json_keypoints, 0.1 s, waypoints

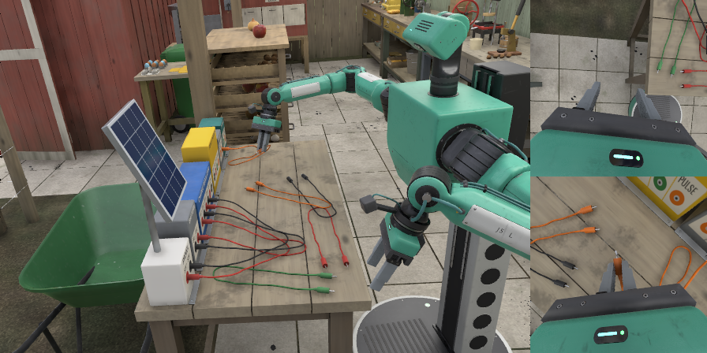R 526 -501 941, 30 30 -91, 71 -71 0, 13. L 397 448 1034, 41 -10 -91, -25 -97 0, 66. Base. Camera 661 1137 1610, -8 -90 -44, -99 12 -8
{"right": {"points": [490.6, -536.6, 1049.8, 514.7, -489.3, 941.0, 538.2, -512.7, 941.1]}, "left": {"points": [347.5, 460.4, 1142.7, 386.0, 406.1, 1033.9, 407.5, 489.7, 1034.1]}, "base": [0.0, 0.0, 0.000]}

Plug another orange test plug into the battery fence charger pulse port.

{"right": {"points": [498.6, -530.1, 1049.7, 531.1, -490.2, 940.9, 544.0, -505.8, 940.9]}, "left": {"points": [347.6, 460.9, 1142.5, 386.4, 406.5, 1033.9, 407.1, 490.2, 1033.6]}, "base": [-0.2, 0.3, 0.000]}
